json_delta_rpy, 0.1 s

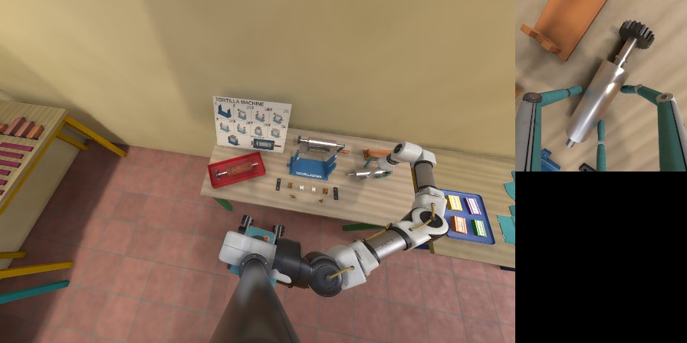R 622 -534 30, 0 0 -100, -92 -38 0, 87, tips 0 -50 199, 43 25 199, -43 25 200. Base. Camera 83 5 1019, 34 11 -93, 28 -96 -1

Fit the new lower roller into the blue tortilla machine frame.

{}
